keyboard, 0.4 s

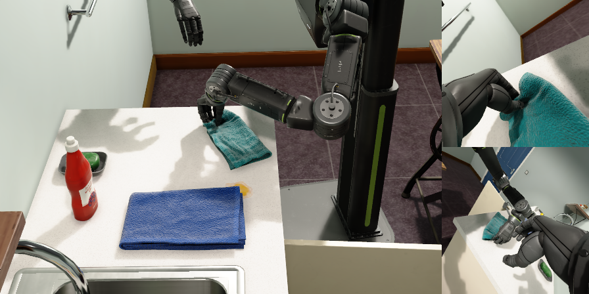R -107 877 1651, 7 98 -19, 34 -21 -92, 41, tips 13 13 105, 18 66 105, 3 66 105, -11 66 102, -23 67 92. L -55 1065 1514, 3 100 -5, 42 -5 -90, 3, tips 11 -27 105, 14 -43 105, 3 -43 106, -11 -39 102, -23 -40 92. Camera 1990, -2 61 79, 100 4 0

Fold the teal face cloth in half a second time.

L> x3
